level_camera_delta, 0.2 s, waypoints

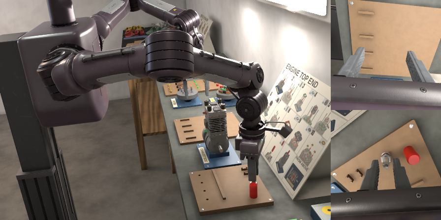R 185 582 900, 0 100 0, -38 0 -92, 22. L 70 501 1372, 0 100 0, 100 0 9, 69. Base. Camera 630, -4 38 93, 99 11 0

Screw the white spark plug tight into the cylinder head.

R499511500500500500500 L500500500500500500500 B500500500
